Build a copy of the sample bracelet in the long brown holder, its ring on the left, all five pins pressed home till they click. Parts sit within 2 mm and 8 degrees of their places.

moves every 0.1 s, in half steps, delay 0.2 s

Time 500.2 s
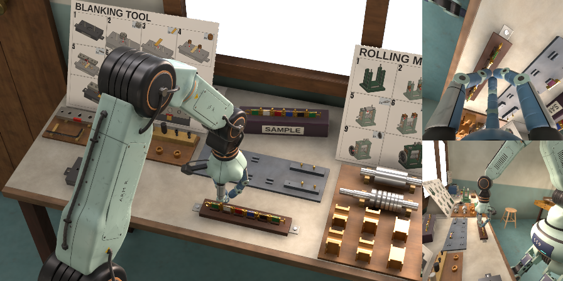C547 R498825514500600501531500595009t500487646i511506646m489506646e461697470

R593500530t500499500
R593500530
R593502530
R590502529
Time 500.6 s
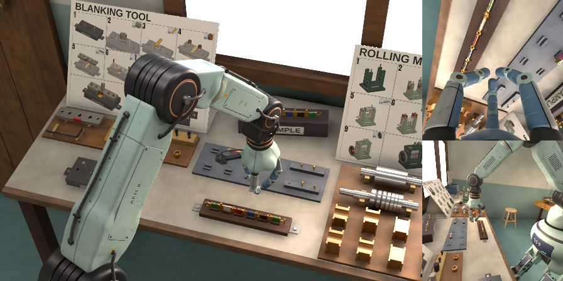C547 R518824520499600500531500595013t500485646i513507647m487507647e472706474

R585502526
R568502522
R549504516
R528506510
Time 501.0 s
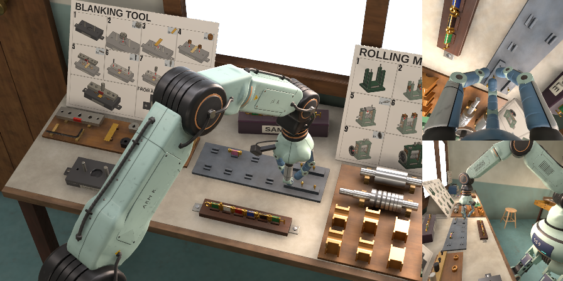C547 R536825526499600500531500595014t500485646i513507647m487507647e482717476

R511508503
hold
hold
R500502500
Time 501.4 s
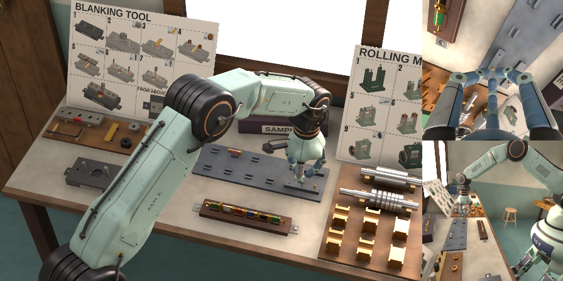C547 R540826527500600500531500595014t500485646i513507647m487507647e484720477

hold
hold
hold
R500508500
R500518500
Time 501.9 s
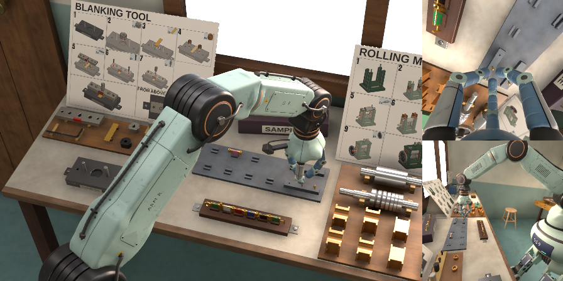C547 R540826527500600500531500595014t500485646i513507647m487507647e484720477

R500524500
R500524500t500504500i495497500m505497500
R500522500
R500518500t500505500i495497500m505497500
